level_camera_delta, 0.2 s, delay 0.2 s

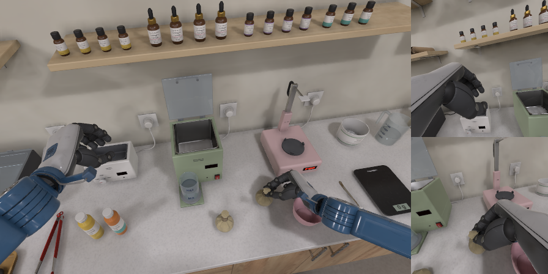R 226 797 439, -64 75 20, 30 0 95, 0, tips 20 54 177, 34 71 178, 9 70 178, -14 58 86, -30 58 78. L -308 491 420, 24 78 57, 42 45 -79, 26, tips 21 -43 177, 30 -90 178, 6 -90 178, -18 -91 173, -39 -93 155. Camera 887, -3 74 68, 100 3 0

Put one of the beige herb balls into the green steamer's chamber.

R474440507503499498500t503518494i497491497m499492496r499501495l499502495 L500500500500500500501t500501500i500500500m500500500r500500500l500500500
